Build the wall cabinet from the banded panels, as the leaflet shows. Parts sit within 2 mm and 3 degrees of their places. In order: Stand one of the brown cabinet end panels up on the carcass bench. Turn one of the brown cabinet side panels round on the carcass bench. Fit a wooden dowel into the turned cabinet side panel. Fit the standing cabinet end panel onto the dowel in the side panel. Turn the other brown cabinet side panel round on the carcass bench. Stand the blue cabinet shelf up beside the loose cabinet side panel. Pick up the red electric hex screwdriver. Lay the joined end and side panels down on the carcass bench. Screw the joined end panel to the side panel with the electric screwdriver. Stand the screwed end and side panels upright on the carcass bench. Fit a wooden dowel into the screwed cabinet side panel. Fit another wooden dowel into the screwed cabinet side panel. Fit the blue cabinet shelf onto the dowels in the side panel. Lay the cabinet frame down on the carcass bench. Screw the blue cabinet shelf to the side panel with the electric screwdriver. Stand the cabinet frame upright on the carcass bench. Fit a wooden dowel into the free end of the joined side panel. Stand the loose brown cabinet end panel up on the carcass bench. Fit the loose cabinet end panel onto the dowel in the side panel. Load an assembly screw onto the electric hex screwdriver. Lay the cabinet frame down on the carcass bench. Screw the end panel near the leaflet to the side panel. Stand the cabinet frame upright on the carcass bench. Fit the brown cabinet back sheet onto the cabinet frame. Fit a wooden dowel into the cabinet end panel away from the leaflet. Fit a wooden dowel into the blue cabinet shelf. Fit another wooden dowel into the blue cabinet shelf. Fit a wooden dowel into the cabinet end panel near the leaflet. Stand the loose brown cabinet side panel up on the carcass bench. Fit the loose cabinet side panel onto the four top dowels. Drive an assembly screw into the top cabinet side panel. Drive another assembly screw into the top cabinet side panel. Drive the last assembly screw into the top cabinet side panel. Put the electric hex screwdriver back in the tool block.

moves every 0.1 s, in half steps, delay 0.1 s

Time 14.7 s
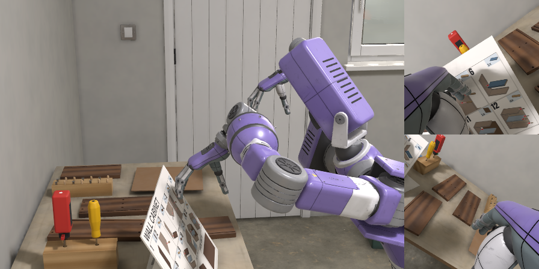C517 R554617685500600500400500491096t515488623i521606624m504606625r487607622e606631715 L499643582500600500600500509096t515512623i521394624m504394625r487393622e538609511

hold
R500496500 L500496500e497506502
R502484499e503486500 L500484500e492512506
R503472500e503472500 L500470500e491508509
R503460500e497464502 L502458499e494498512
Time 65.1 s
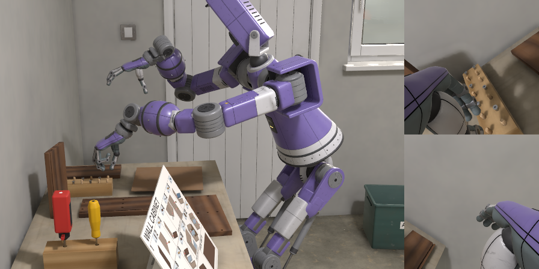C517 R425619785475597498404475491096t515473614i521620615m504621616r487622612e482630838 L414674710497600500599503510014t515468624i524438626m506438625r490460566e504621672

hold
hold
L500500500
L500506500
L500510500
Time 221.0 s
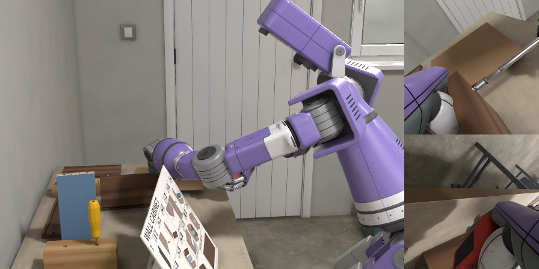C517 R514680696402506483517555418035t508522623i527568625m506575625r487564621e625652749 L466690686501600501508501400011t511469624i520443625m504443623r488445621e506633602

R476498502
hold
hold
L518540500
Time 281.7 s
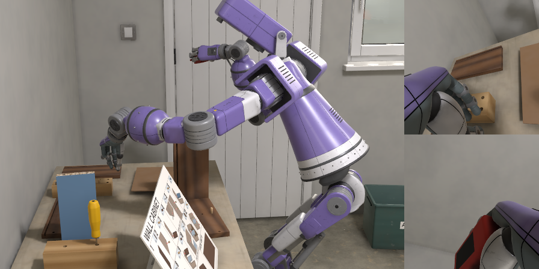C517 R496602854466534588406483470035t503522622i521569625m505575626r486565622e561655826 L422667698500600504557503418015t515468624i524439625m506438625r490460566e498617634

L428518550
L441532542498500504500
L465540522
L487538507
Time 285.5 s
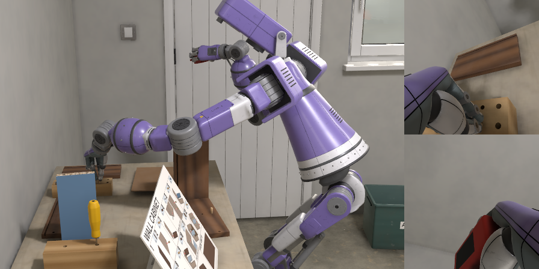C517 R496602854466534588406483470035t503522622i521569625m505575626r486565622e561655826 L407681709498600503558503419000t515460625i524451625m506447626r490460561e486628654

L500484500
L500490498
hold
L500500500
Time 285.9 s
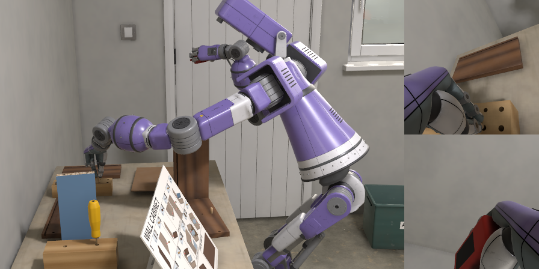C517 R496602854466534588406483470035t503522622i521569625m505575626r486565622e561655826 L407679709498600503558503419000t515460625i524451625m506447626r490460561e485627654

hold
L500498500
L500484500
L500468500
L500466498
L500470498
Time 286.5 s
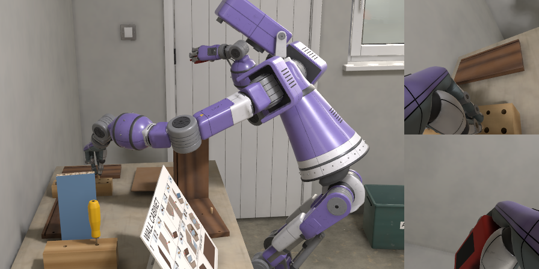C517 R496602854466534588406483470035t503522622i521569625m505575626r486565622e561655826 L406675709498600503558504419000t515460625i524451625m506447626r490460561e485626653

L500482500
hold
hold
hold
Le502510504
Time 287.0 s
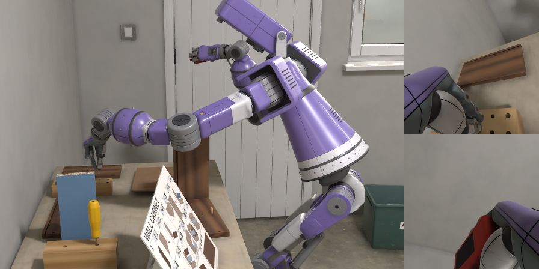C517 R496602854466534588406483470035t503522622i521569625m505575626r486565622e561655826 L407671709498600503558503419000t515460625i524451625m506447626r490460561e485624653

Le503522508
Le505526511
L500500500e504528515
Le504530519
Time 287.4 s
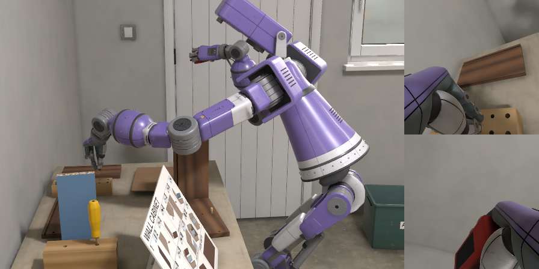C517 R496602854466534588406483470035t503522622i521569625m505575626r486565622e561655826 L407671709498600503558504419000t515460625i524451625m506447626r490460561e486628654

Le504530519
hold
hold
hold
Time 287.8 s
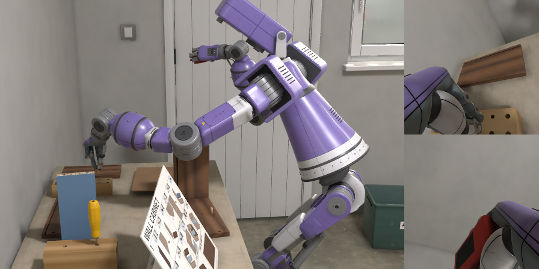C517 R496602854466534588406483470035t503522622i521569625m505575626r486565622e561655826 L407671709498600503558503419000t515460625i524451625m506447626r490460561e486633657

L516492486506502501500
L534484470514506504500
L552474449522510504500
L563468439528514505500
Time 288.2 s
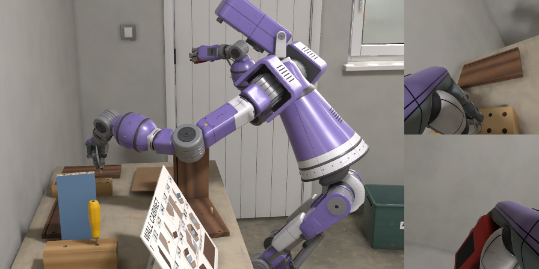C517 R496602855466534588406483470035t503522622i521569625m505575626r486565622e561655826 L410670706497600507556508418000t515460625i524451625m506447626r490460561e490634652

L570466433530514505500
L576468432530514505500
L580474436522512504500e578480428
L579484442514510502500e576500450
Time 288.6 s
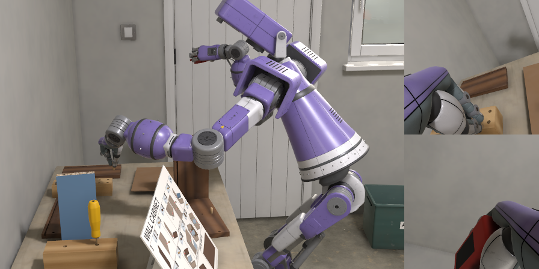C517 R496602854466534588406483470035t503522622i521569625m505575626r486565622e561655826 L425662692494596528547528416000t515460625i524451625m506447626r490460561e506631632

L580496447e579516463
L582508449500502498500
L588518451492500497500
L592524454484498496500
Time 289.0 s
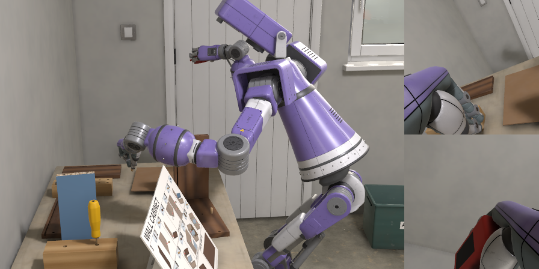C517 R496602855466534588406483470035t503522622i521569625m505575626r486565622e561655826 L443661681493594534543533416000t515460625i524451625m506447626r490460561e523633623

L591528456482496496500
L592530454482496496500
L592530454481496494500
L592528454481494494500
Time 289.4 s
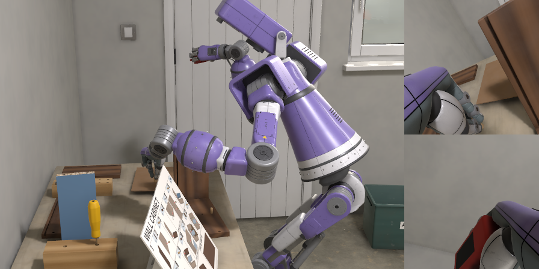C517 R496602855466534588406483470035t503522622i521569625m505575626r486565622e561655826 L463666671494597522546523414000t515460625i524451625m506447626r490460561e544639621

L594530454482494496500
L593532456482496496500
L577540462485496494500
L558552470489498495500
